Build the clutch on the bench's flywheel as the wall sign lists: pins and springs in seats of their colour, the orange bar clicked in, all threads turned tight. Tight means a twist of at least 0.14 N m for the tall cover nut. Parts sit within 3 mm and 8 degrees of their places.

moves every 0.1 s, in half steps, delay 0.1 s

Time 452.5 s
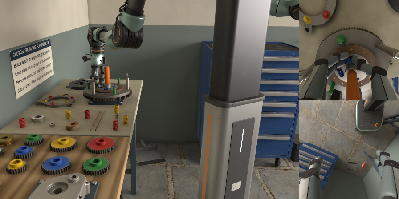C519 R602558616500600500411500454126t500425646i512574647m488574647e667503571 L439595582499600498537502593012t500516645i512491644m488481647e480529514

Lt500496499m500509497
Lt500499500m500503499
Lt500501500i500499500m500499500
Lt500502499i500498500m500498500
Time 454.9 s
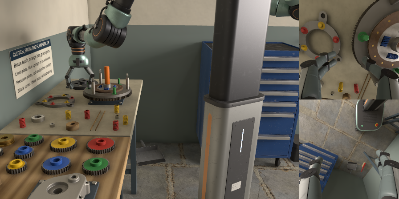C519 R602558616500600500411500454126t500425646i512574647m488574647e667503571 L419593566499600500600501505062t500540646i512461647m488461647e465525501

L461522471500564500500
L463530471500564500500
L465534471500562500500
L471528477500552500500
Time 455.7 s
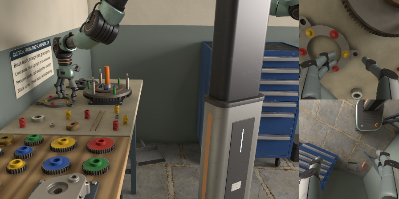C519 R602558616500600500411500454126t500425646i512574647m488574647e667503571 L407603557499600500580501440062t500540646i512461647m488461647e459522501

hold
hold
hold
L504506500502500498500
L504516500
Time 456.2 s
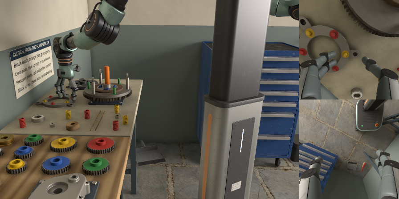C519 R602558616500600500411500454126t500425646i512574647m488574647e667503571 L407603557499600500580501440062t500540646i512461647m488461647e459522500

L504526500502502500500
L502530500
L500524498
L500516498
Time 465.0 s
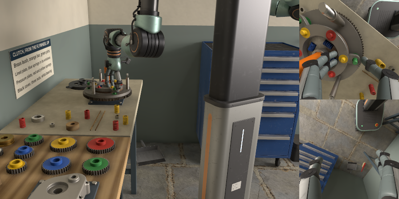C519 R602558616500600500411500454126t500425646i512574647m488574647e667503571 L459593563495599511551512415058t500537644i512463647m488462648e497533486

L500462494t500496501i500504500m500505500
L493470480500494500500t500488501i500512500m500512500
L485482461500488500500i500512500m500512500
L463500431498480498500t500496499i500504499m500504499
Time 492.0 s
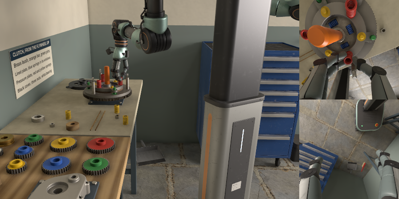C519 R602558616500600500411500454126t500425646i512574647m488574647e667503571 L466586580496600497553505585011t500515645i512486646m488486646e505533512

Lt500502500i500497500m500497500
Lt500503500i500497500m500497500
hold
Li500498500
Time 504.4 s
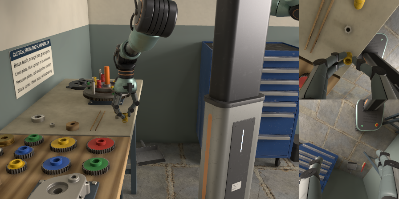C519 R602558616500600500411500454126t500425646i512574647m488574647e667503571 L477603507497600498588504546011t500514644i512487646m488485646e503510441

L469454593500508500500t500486493m500512495
L464452609500510500500i500511495
L464450613500510500500
L464450611500510500500
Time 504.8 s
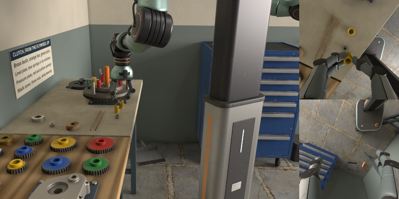C519 R602558616500600500411500454126t500425646i512574647m488574647e667503571 L471594524496600498591504542011t500514644i512487645m488485646e501520452

L464450609500510500500
L464454609500510500500t500484493i500512496m500513495
L466460605500510500500
L473474585500508500500
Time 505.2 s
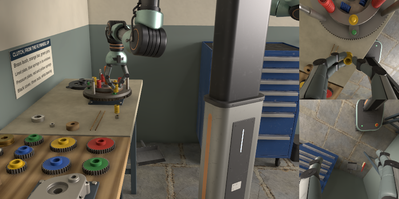C519 R602558616500600500411500454126t500425646i512574647m488574647e667503571 L464584547496600498594504535011t500514644i512487645m488485646e498531476

L480488557500506500500
L489496528
Lt500485493i500511495
L502498496502500500500
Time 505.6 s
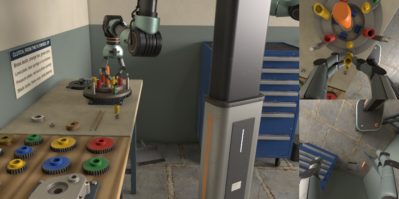C519 R602558617500600500411500454126t500425646i512574647m488574647e667503571 L459581561497600498595504531011t500514644i512487646m488485646e496533491

Lt500486494m500512496
L498500500
L497502514500500502500
L493504526
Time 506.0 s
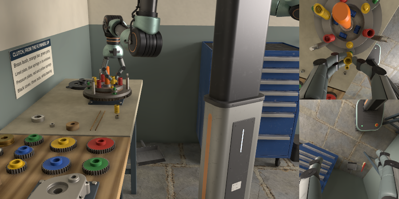C519 R602558616500600500411500454126t500425646i512574647m488574647e667503571 L459581561497600499595504531011t500514644i512487645m488485646e496533491

L493508526500500502500
L495510520500500502500i500510496m500512495
L498512510502500502500
L500516500t500487494
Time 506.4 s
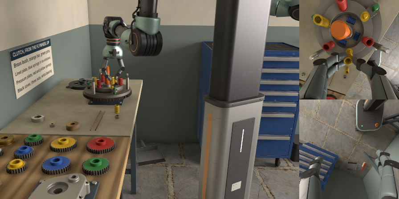C519 R602558617500600500411500454126t500425646i512574647m488574647e667503571 L458583567495600498595505531011t500514644i512487645m488485646e496534497

L500516496
L500514496
L500508498
L500502498
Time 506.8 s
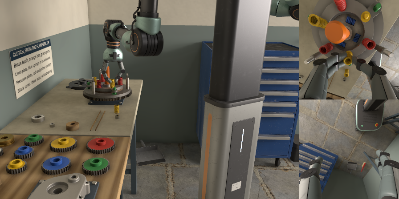C519 R602558616500600500411500454126t500425646i512574647m488574647e667503571 L458586567495600499595505531011t500514644i512487645m488485646e497534497

hold
hold
Lt500489495i500508497m500509496
Lt500496499i500503499m500503499
Lt500501500i500499500m500499500
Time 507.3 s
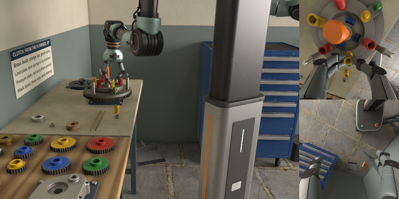C519 R602558616500600500411500454126t500425646i512574647m488574647e667503571 L458587567495600499595505531011t500514644i512487646m488485646e497534497

Lt500502500i500498500m500498500
Lt500503500i500497500m500497500
hold
Lm500499500
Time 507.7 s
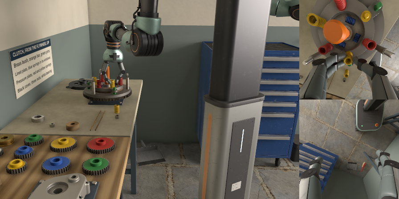C519 R602558616500600500411500454126t500425646i512574647m488574647e667503571 L458587567495600499595505531016t500517645i512484646m488483646e497534497

Lt500502500i500498500m500499500
L500496498i500498500
L500478498t500502501i500498501
L500460496t500505501i500495501m500496501
L500462488
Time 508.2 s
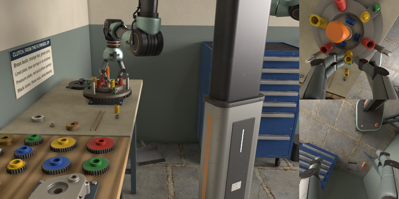C519 R602558616500600500411500454126t500425646i512574647m488574647e667503571 L458584567495600499595505531022t500520645i512481646m488481646e497534497

L501478476500502500500t500503500
L506504456500506500500
L510526438500510500500m500499500
L517548423500512498500
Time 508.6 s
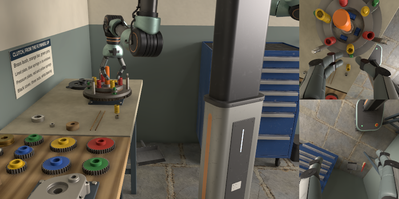C519 R602558616500600500411500454126t500425646i512574647m488574647e667503571 L459582561494600499596506528029t500524646i512477647m488478647e496533492

L523558415500514498500
L527564411500516498500
L525560415500514498500
L518546435500510498500
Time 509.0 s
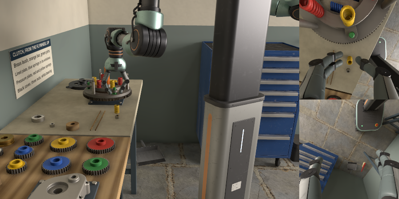C519 R602558616500600500411500454126t500425646i512574647m488574647e667503571 L464594544496600500598504518029t500524646i512477647m488477647e499530474

L510532454500508500500
L505516478
hold
hold
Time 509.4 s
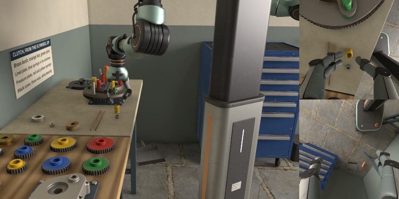C519 R602558616500600500411500454126t500425646i512574647m488574647e667503571 L466600536496600500599504513029t500524646i512477647m488477647e500526465

hold
L498498498
hold
L498506500500500498500
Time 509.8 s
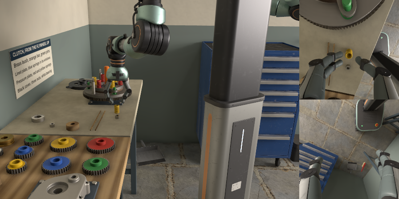C519 R602558616500600500411500454126t500425646i512574647m488574647e667503571 L466600536496600500599504514029t500524646i512477647m488477647e500526465

L500514500
L500524500
L500530498
L500524500
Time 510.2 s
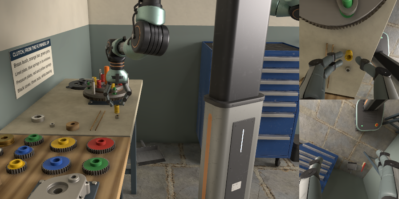C519 R602558616500600500411500454126t500425646i512574647m488574647e667503571 L465603536497600499599503514029t500524646i512477647m488477647e500527466

L500512500t500496500i500505500m500505500
Lt500495500m500506500
L500500498t500495500i500506500m500506500
Lt500495500i500506500m500506500
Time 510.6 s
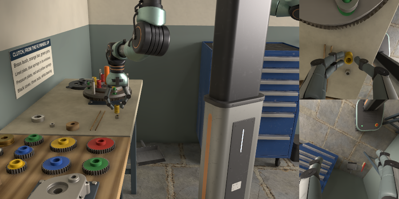C519 R602558616500600500411500454126t500425646i512574647m488574647e667503571 L465606536497600499599503514022t500520646i512481647m488481647e500527467

Lt500495499i500504499m500504499
Lt500482493i500514495m500514495
L500498498t500477489i500518492m500518492
L500490498t500481490i500516493m500516493
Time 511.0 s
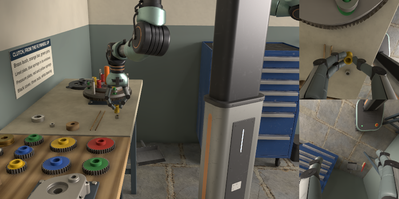C519 R602558616500600500411500454126t500425646i512574647m488574647e667503571 L465606536497600500599503514011t500515645i512486646m488486646e500527467

L500480502t500483492i500514494m500515494
L499454516t500485494i500513495m500514495
L497428536
L494412564t500486494i500512496m500513495
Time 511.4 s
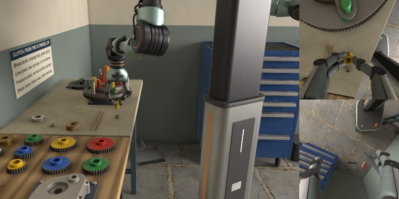C519 R602558616500600500411500454126t500425646i512574647m488574647e667503571 L465599538497600500599503514011t500514645i512487646m488486646e500527467

L495408582t500486494i500511496m500512495
L495404590t500488495i500509497m500510496
L497404590t500489496i500508497m500509497
L499414584t500490496m500508497
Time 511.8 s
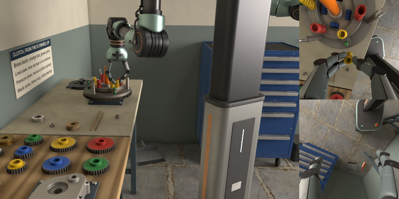C519 R602558616500600500411500454126t500425646i512574647m488574647e667503571 L464580555497600500599503514011t500515645i512486646m488486646e500532482

L499428580t500491496i500507497
L501462578t500492497i500506498m500507498
L501494582
L497524586
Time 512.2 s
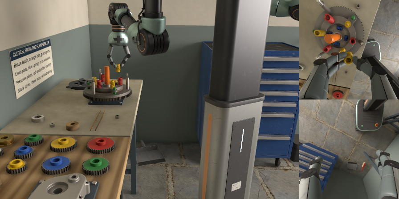C519 R602558616500600500411500454126t500425646i512574647m488574647e667503571 L464568573497600499599503514012t500515645i512486646m488486647e503534504

L491534590t500492497
L481532573t500493497i500505498m500506497
L474524547
L479512519t500494498m500506498
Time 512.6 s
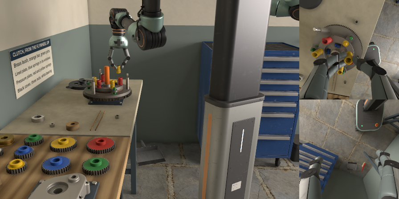C519 R602558617500600500411500454126t500425646i512574647m488574647e667503571 L462575590497600499599503514012t500515645i512486646m488486646e501531520

Lt500492497i500506498m500507498
Lt500489496i500508497m500509497
L500498496
L500500498t500490496m500508497
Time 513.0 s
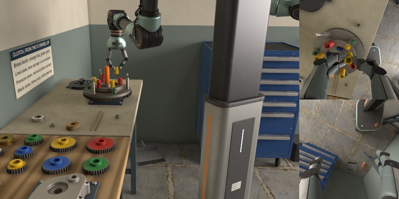C519 R602558616500600500411500454126t500425646i512574647m488574647e667503571 L460576591497600499599503514012t500515645i512486646m488486646e498530522

L496512504t500491496i500507497
L492522506500500502500t500492497i500507498m500507498
L490530508i500506498
L490532506500500502500m500507497
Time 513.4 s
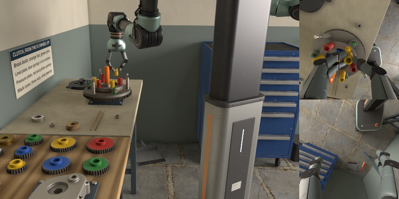C519 R602558616500600500411500454126t500425646i512574647m488574647e667503571 L459579593496600499599504514012t500515645i512486646m488486647e498530522

L494528504m500507497
L498520500t500493497
L500516498
L500514496t500492497
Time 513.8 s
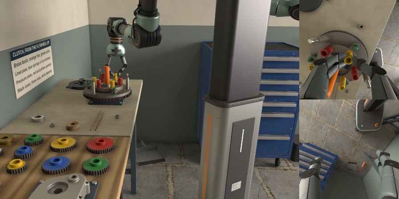C519 R602558616500600500411500454126t500425646i512574647m488574647e667503571 L458585594495600499599505514012t500515645i512486646m488486646e497530523

Lt500491496i500507497m500508497
L500502498t500490496i500508497
hold
L500498498t500489496i500508497m500509497
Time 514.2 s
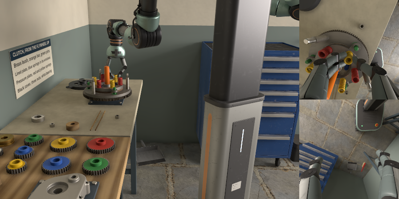C519 R602558616500600500411500454126t500425646i512574647m488574647e667503571 L458587594495600499599505514012t500515645i512486646m488486646e497530523

Lt500491497i500506498m500507498
Lt500497499i500502499m500502499
Lt500501500i500499500m500499500
Lt500502500i500498500m500498500
Lt500503500i500497500m500497500
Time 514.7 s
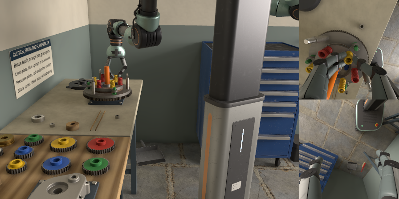C519 R602558616500600500411500454126t500425646i512574647m488574647e667503571 L458587594495600499599505514014t500516645i512485646m488485647e497530523

Lt500503500i500497500m500497500
hold
Li500498500m500498500
L500494498t500501500i500498500m500498500
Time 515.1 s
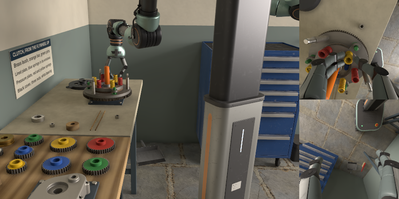C519 R602558616500600500411500454126t500425646i512574647m488574647e667503571 L458587594495600499599505514020t500520645i512482646m488482647e497530523

L500478498t500501500
L498454498t500504500i500496500m500496500
L484428505500498498500t500512500i500488500m500488500
L470412511502496494500t500512500i500488500m500488500
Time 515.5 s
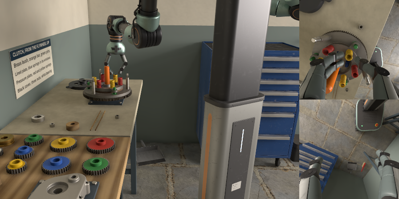C519 R602558616500600500411500454126t500425646i512574647m488574647e667503571 L458580594495600499599505514027t500522645i512479647m488479647e497530523

L464418513502496494500
L468434509500498494500
L480460505500498496500
hold
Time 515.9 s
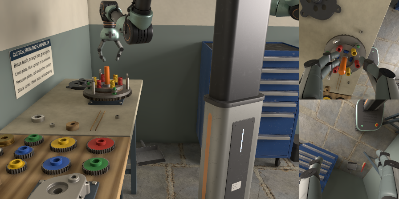C519 R602558616500600500411500454126t500425646i512574647m488574647e667503571 L452565597499600500599501516047t500533645i512468647m488468647e489527528

hold
hold
hold
L500498498
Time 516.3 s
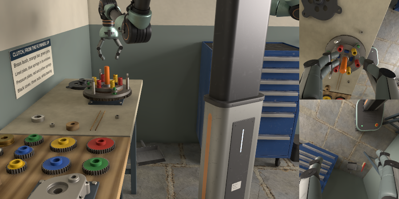C519 R602558616500600500411500454126t500425646i512574647m488574647e667503571 L452564597500600500599500516048t500533645i512468647m488468647e487527528

B504497503
B513492509
B523485515
B533479521
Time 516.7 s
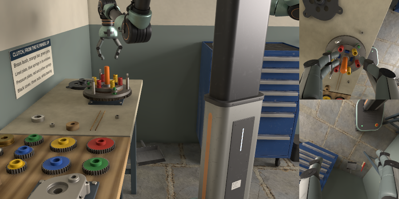C519 R600558619500600501412500452126t500425646i512574647m488574647e667503574 L450564597500600501598500518048t500533645i512468647m488468647e487527530

B540475527
B547471532
B553468535
B557465537
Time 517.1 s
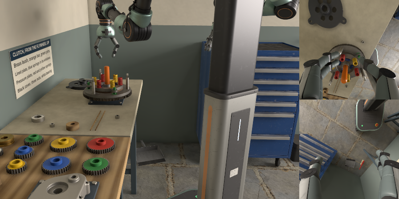C519 R593558644500600500416500445126t500425646i512574647m488574647e663503600 L445564610500600500597500526048t500533645i512468647m488468647e487527543

B559464539
B559464540
B559464540
B556466537
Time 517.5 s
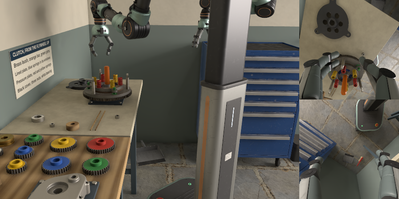C519 R579558676500600500423500436126t500425646i512574647m488574647e653503640 L436564625500600500593500537048t500533645i512468647m488468647e485527563

B551469534
B546472531
B538476526
B529481520
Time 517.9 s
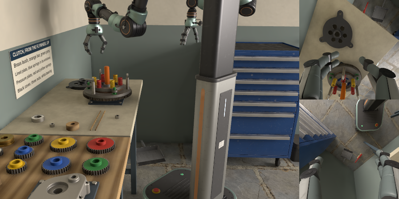C519 R563559701500600500430500429126t500425646i512574647m488574647e641503674 L426565637500600500589500545048t500533645i512468647m488468647e481527580

B521487514
B511493508
hold
hold
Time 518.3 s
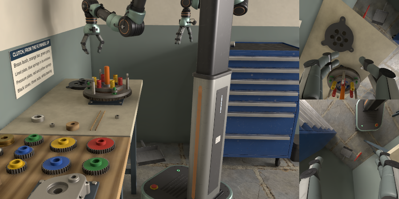C519 R557559710500600500432500426126t500425646i512574647m488574647e635503689 L423565641500600500587500549048t500533645i512468647m488468647e479527588

hold
hold
hold
hold
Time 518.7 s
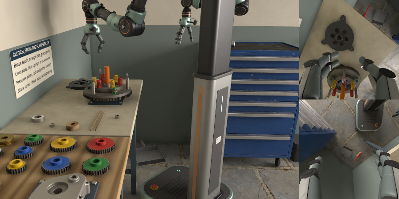C519 R558558708500600500432500426126t500425646i512574647m488574647e635503688 L423564639500600500587500549048t500533645i512468647m488468647e479527588

hold
hold
hold
hold
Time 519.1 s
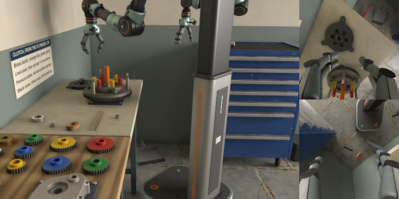C519 R558558709500600500432500427126t500425646i512574647m488574647e635503688 L423564640500600500587500549048t500533645i512468647m488468647e479527588

L490522498500504500500
L476548499500508502500
L460580497500512502500
L452602496500516502500
